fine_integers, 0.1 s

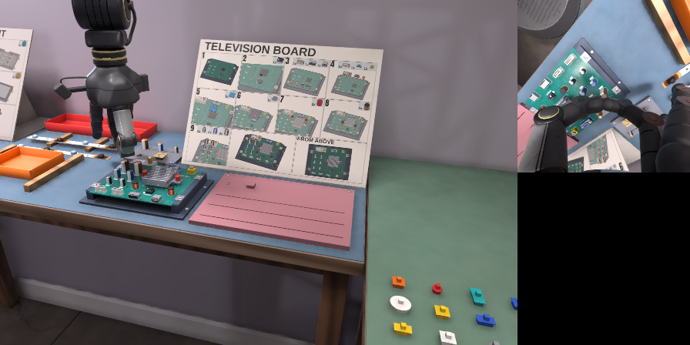R 662 -38 62, 0 0 -100, 77 64 0, 0, tips 0 -11 158, 30 116 164, 0 6 161, -30 115 166. Camera -27 -426 379, 89 14 -43, 16 -99 2
66213,-3804,6221,13402,28388,32,0,0,-1133,15843,3034,11633,16398,0,638,16078,-3034,11457,16555

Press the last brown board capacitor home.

65735,-4975,9040,13416,28400,18,5747,0,-4583,17396,3034,12421,15718,0,3927,17426,-3034,12501,15725
